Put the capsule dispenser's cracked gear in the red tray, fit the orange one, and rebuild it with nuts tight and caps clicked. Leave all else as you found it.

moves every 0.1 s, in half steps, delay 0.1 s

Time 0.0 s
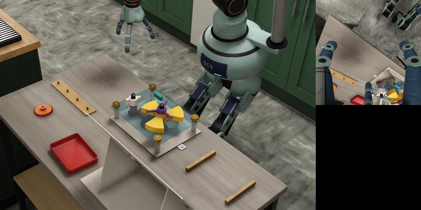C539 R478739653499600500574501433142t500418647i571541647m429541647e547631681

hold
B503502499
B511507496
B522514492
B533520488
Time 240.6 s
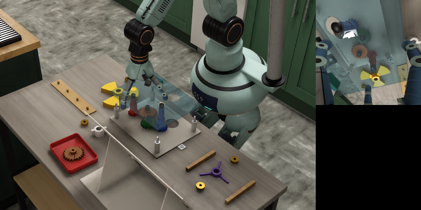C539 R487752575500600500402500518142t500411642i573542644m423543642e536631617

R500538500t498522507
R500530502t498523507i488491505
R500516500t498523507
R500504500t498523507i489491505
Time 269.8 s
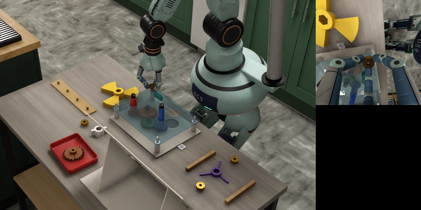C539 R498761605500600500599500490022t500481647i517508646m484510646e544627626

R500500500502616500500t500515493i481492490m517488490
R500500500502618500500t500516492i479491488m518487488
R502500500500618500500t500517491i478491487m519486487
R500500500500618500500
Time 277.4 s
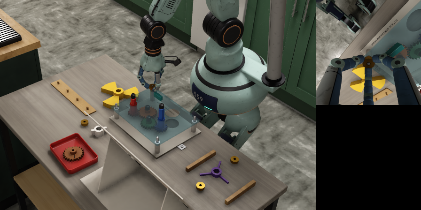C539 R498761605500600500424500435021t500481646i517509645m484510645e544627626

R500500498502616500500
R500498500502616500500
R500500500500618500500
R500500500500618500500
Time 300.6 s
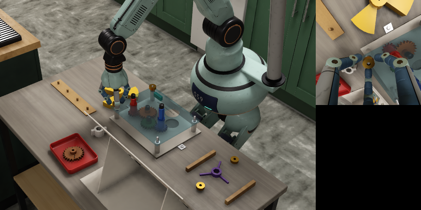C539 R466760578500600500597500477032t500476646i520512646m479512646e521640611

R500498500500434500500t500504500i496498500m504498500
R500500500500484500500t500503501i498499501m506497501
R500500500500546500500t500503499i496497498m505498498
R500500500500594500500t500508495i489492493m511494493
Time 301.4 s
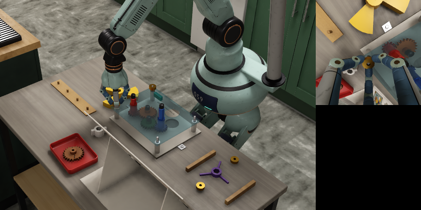C539 R466760578500600500587500451021t500482645i516507645m484510645e521640611

R498498500500618500500
R498498500502618500500i481493489
R498498500502616500500i480493489
R498498500500618502500
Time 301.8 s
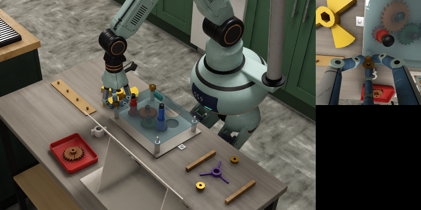C539 R466761578500600500505500400021t500482645i516507645m484510645e521640611

R498498500500618502500
R498498500502616500500
R498498500502618500500i480494489m516487490
R498498500500618502500
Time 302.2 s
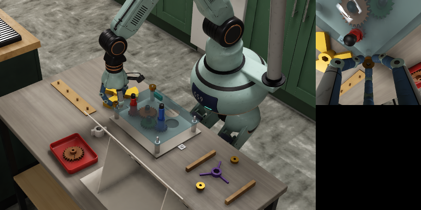C539 R466761578500600501425501434021t500482645i516507645m484510645e521640611

R498498502500616502500
R498498502500616500500
R498498502502618500500
R500498502502616500500i480495490
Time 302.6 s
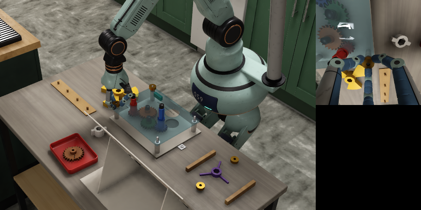C539 R466761577500600500400500506021t500482645i516508645m483509645e521640611

R500498502500616500500
R500498502500618502500
R500498502502618500500
R502498502502616500500
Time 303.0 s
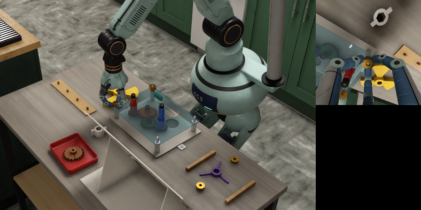C539 R466761577500600500442500581021t500482645i515508645m483509645e521640611

R502498502502618500500
R502498502502618500500
R502498502502616500500
R502498500502608502500
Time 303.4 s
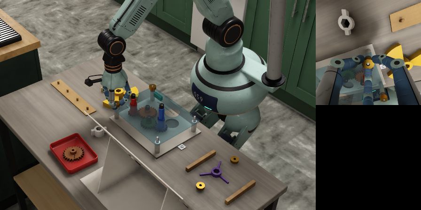C539 R466761578501600500537500593021t500482645i515509645m483509645e521640611

R502498500500568502500
R502498500500524500500
hold
hold
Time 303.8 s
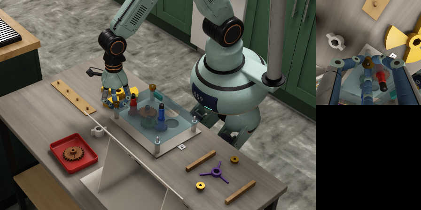C539 R466761578500600500571500570021t500482645i515509645m483509645e521640611

Rt500510495i486495493m514491492
Rt500503499i495498498m505497498
Rt500499500i501501500m499500500
Rt500497500i502502500m497501500
Rm498501500
hold
R500500500500492500500
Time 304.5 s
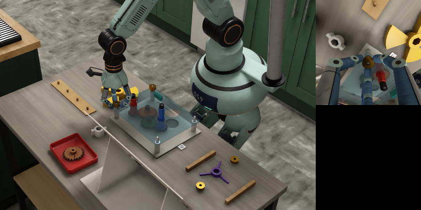C539 R466760578500600500571500570027t500478645i517510645m480510646e521640611

R500500500500452500500
R500500500500408500500
R500500500498388500500
R500500500498382498500t500499500i502501500
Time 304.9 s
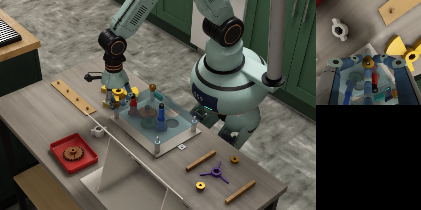C539 R466760578500600500531500595027t500478645i517511645m480510646e521640611

R500500500500382498500m499501500
R500502500500384500500
R500500500498382500500t500499501i502500501
R500500500498384498500i502501501m499501501
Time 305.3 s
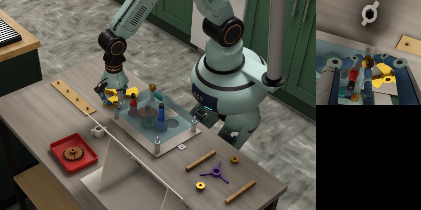C539 R466761578500600501445499584030t500477645i519512645m479511646e521640611

R500500500498384498500t500498501
R500500500498384500500m499501501
R500500500498384500500m500501500
R500500500500384500500
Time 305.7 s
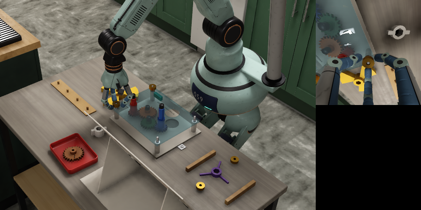C539 R466761578500600500401500510033t500475646i521512646m478512647e521640611

R500500500500382500500i501500500
R500500500500384500500
R500500500498382498500
R500500498498382498500
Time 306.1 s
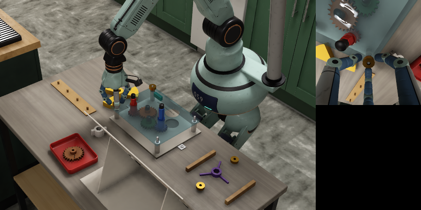C539 R466761578500600500430500429033t500475646i521512646m479512646e521640611

R500500500500384500500
R500500500500384500500
R500500500498384500500
R500500500498382500500
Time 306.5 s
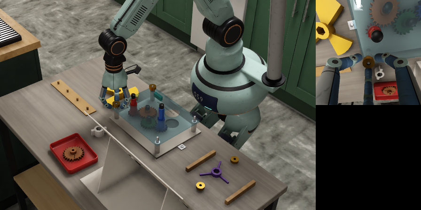C539 R466761578500600500511500401033t500475646i521512646m479512646e521640611

R500500500500384500500
R500500500500384500500
R500500500500384500500
R500500500500382500500t500506500i496498500m505497500
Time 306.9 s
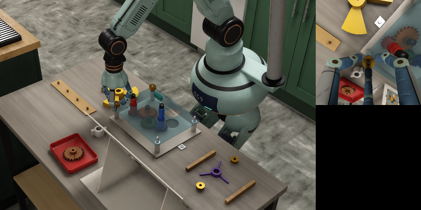C539 R466761578500600500584500446033t500475646i521512646m479512646e521640611

R500500500498382498500t500503500i499500500m502499500
R500500500498392498500t500507498i492495497m509495497
R500500500500432500500t500505500i497498500m504498500
R500500500500484500500m499500500
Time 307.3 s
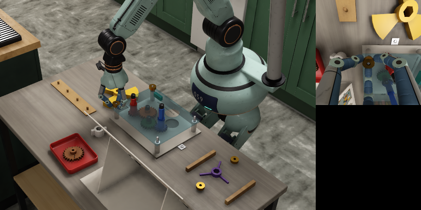C539 R466761578500600500597500524024t500480646i517510645m482510646e521640611

R500500500500546500500t500502499i497498499m505498498
R500502502500594502500t500508495i488493494m514493493
R502502502502614502500t500515491i481489488m521489488
R500500500502616500500i481490488
